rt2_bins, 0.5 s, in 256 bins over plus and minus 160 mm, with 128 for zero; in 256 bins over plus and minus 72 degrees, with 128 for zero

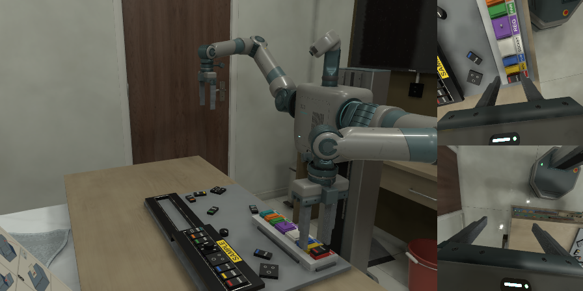R 382 -500 256, 0 0 -100, 0 100 0, 128. L 495 501 77, 0 -1 -100, -100 6 0, 56. Base. Camera 1017 1086 545, -39 -88 -28, -92 40 1

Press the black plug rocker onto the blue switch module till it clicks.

0 128 128 128 128 128 128 0 195 81 124 129 127 60 143 128 128 128
